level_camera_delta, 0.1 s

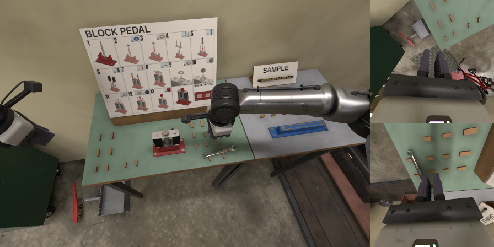R 101 509 256, 0 100 0, -20 0 98, 9. L -386 401 191, 9 99 14, 85 0 -53, 15. Base. Head -8 60. Camera 604, 0 87 50, 100 0 0

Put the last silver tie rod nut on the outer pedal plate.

R456473490500462500497 L500500500 B500500500
